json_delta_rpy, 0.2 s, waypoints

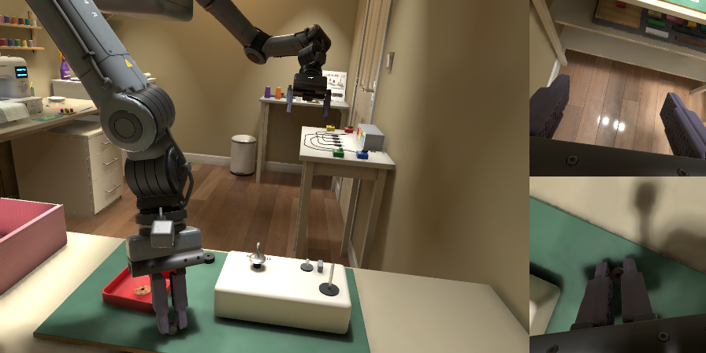R 291 -623 829, 20 -30 -93, -83 -55 0, 14. L 455 4 1034, 1 -69 -72, -100 -5 3, 94. Base. Camera 441 -1013 1190, -9 94 -33, 99 12 7

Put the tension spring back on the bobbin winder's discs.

{"right": {"position": {"x": 2.7, "y": 2.2, "z": 26.5}, "rotation": {"roll": 0.0, "pitch": 0.0, "yaw": 0.2}, "grip": 0.12}, "left": {"position": {"x": 0.0, "y": -0.2, "z": 0.1}}, "base": {"forward": -0.1, "left": -0.1, "turn_left": 0.0}}
